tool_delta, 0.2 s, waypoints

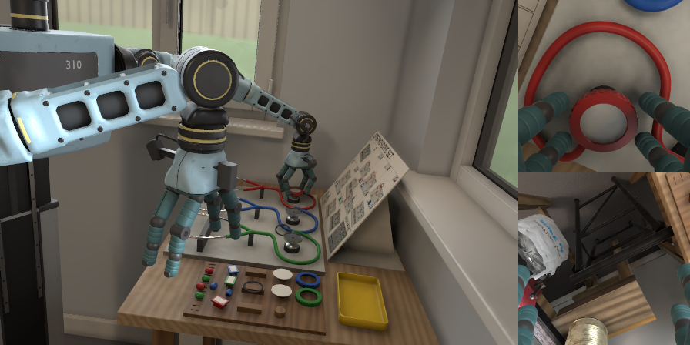R -59 278 521, 0 100 0, 55 0 84, 112, tips 19 -66 131, 19 66 131, -19 66 131, -19 -66 131. L 163 479 1315, 0 100 0, -91 -1 -42, 53, tips 19 35 131, 19 -35 131, -19 -35 131, -19 35 131. Base. Camera 522, 3 31 95, 100 -9 0

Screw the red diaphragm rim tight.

R500500500500500500500 L500500495500500490501i500500500m500499500r500501500 B500500500
